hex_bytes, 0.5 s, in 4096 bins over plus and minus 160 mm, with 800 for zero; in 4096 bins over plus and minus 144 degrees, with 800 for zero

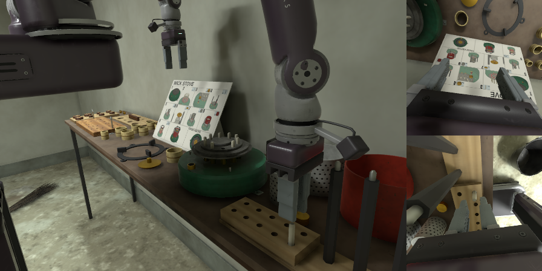R 138 248 383, 0 100 0, -74 0 -67, 24. L -105 14 1004, 0 100 -1, -60 1 80, 94. Base. Camera 352, -2 28 96, 100 6 0

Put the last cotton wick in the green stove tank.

7F98098CB800800800BD5800800800800800800000800800800
